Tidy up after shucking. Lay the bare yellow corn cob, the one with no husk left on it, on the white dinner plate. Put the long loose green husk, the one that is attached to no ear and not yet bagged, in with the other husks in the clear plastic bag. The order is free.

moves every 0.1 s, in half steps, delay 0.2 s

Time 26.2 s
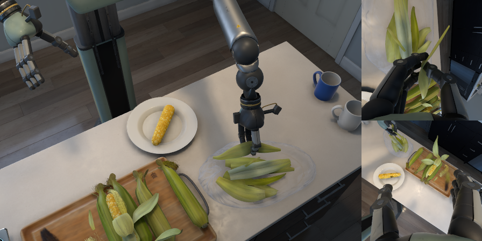C553 R419650407556572459460480411126t500425645i523574647m500574647r477574647e308608462 L558729392511588454517453413000t500509645i523504645m500493648r477503644e524650494

L520560508498496501500e449562481
L515552508498496501500
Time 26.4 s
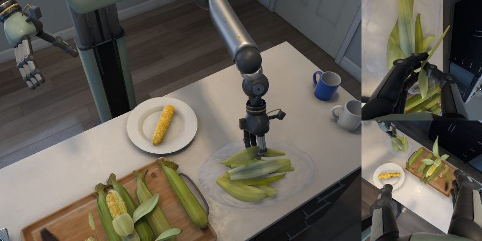C553 R419650407556572459460480411126t500425645i523574647m500574647r477574647e308608462 L562739392511588455520453414000t500509645i523505645m500492648r477503644e518657491

L511546509
L508534512
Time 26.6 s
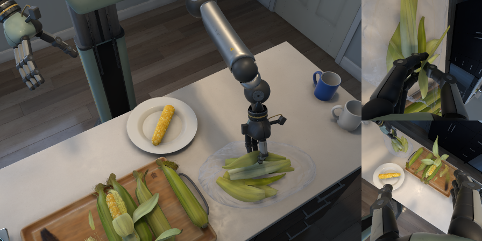C553 R419650407556572459460480411126t500425645i523574647m500574647r477574647e308608462 L563744392511588454521453414000t500509645i523505645m500492648r477503644e514663491

L503520509
hold
